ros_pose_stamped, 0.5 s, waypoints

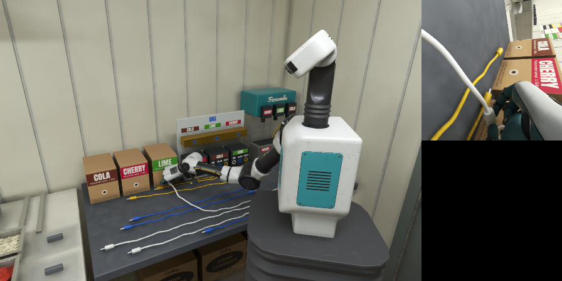R 609 -482 36, 38 -53 -76, 81 59 0, 2, tips 14 36 106, 19 60 107, 6 45 63, -10 43 56, -22 42 51. Base. Camera 134 723 753, 19 -92 -35, -98 -20 0
pose: {position: {x: 0.6088, y: -0.4819, z: 0.0355}, orientation: {x: 0.425, y: 0.835, z: -0.159, w: 0.311}}
gripper: {position: 0.0020}
thumb: {thumb_x: 0.0141, thumb_y: 0.0356, thumb_z: 0.1056}
index: {index_x: 0.0190, index_y: 0.0599, index_z: 0.1075}
middle: {middle_x: 0.0062, middle_y: 0.0453, middle_z: 0.0626}
ring: {ring_x: -0.0103, ring_y: 0.0431, ring_z: 0.0556}
little: {little_x: -0.0220, little_y: 0.0419, little_z: 0.0507}
base: {forward: 0.0000, left: 0.0000, turn_left: 0.000}

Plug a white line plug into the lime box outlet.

pose: {position: {x: 0.6132, y: -0.4860, z: 0.0382}, orientation: {x: 0.425, y: 0.835, z: -0.159, w: 0.311}}
gripper: {position: 0.0000}
thumb: {thumb_x: 0.0161, thumb_y: 0.0447, thumb_z: 0.1001}
index: {index_x: 0.0202, index_y: 0.0523, index_z: 0.1037}
middle: {middle_x: 0.0062, middle_y: 0.0446, middle_z: 0.0628}
ring: {ring_x: -0.0107, ring_y: 0.0431, ring_z: 0.0560}
little: {little_x: -0.0216, little_y: 0.0419, little_z: 0.0509}
